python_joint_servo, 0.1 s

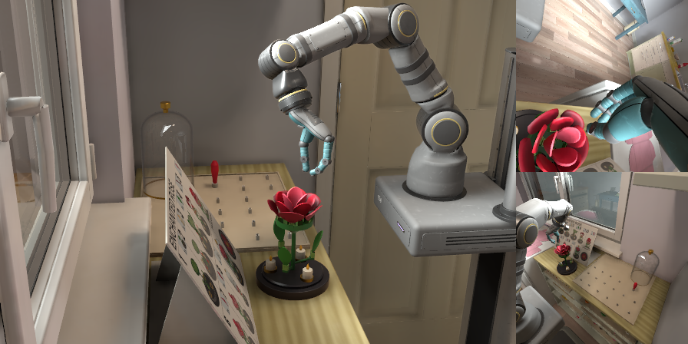R joints 11 25 41 84 18 82 -118, 410 219 252, 16 7 -98, -75 66 -8, 7, tips 13 29 105, 18 49 106, 3 49 105. Torso joints 587. Base. Camera 671 1375 711, -13 -92 -37, -99 13 1
arm.servo_j([0.198, 0.435, 0.713, 1.465, 0.306, 1.430, -2.056])
arm.gripper.move(0.007)
arm.move_thumb(0.013, 0.029, 0.105)
arm.move_index(0.018, 0.049, 0.106)
arm.move_middle(0.003, 0.049, 0.105)
torso.move(0.587)
base.move(0.000, 0.000, 0.000)

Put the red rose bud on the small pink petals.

arm.servo_j([0.197, 0.435, 0.714, 1.456, 0.307, 1.439, -2.051])
arm.move_middle(0.003, 0.049, 0.106)
